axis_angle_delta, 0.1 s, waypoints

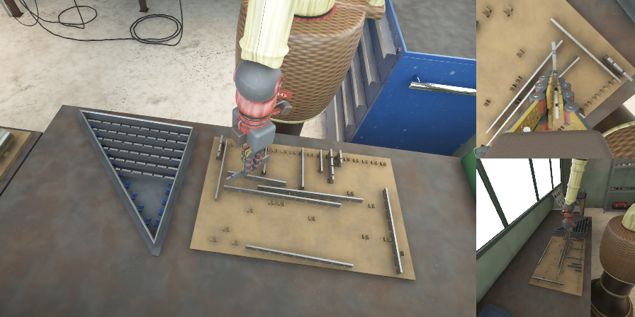R 459 -36 100, 0 2 -100, -66 -75 -1, 4. Camera 856 15 714, -55 -11 -83, -26 97 4

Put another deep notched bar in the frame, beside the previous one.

position: 3.2 -8.8 -0.1; rotation: -0.06 0.01 -1.00 19.3; gripper: 0.0
